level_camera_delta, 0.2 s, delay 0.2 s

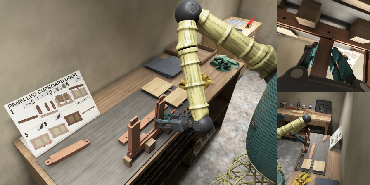R 121 770 763, -65 49 58, -66 0 -75, 44. Base. Camera 918, 0 61 79, 100 0 0

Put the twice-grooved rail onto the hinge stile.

R500504500500500500524 B500500500
